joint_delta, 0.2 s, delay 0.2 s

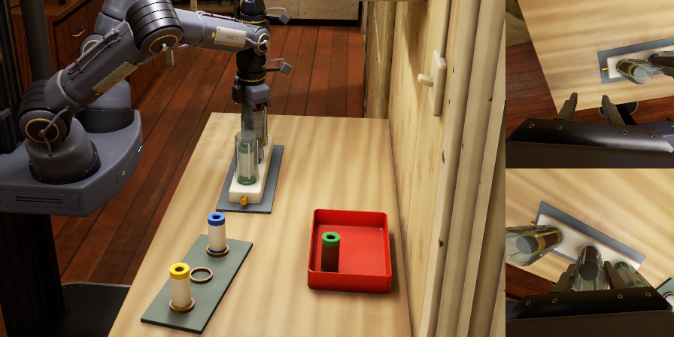R joints -10 52 34 83 -46 71 -154, 481 22 136, 0 0 -100, 54 -84 0, 54. L joints -9 20 -8 96 -19 67 -6, 458 248 211, 0 0 -100, -26 -97 0, 46. Torso joints 482. Base. Camera 700 -1549 839, -12 88 -46, 99 13 -1

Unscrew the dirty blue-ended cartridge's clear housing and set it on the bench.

R489471515471525552485490 B500500500
